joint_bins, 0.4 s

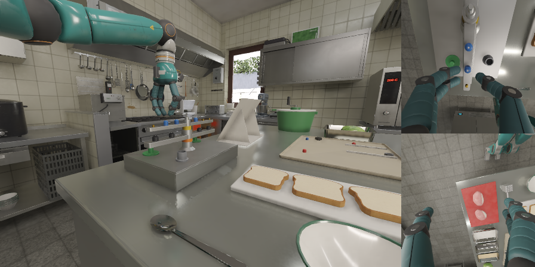R joints -3 147 14 63 -37 106 85, 385 -456 444, 0 0 -100, 0 100 0, 126, tips 0 -75 146, 12 74 147, -12 74 147. L joints 83 88 -59 72 -84 101 -77, 476 528 207, -2 2 -100, 14 -99 -2, 27, tips 0 22 145, 12 -22 147, -12 -22 147. Torso joints 470. Base. Head 45 10. Camera 173 66 228, 70 70 -17, 71 -71 0

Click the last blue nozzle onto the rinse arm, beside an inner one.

128 128 128 128 128 128 128 255 128 128 128 128 128 128 128 128 128 135 127 130 123 126 137 126 55 128 128 128 128 128 128 128 128 128 128 128 128 128 128 128
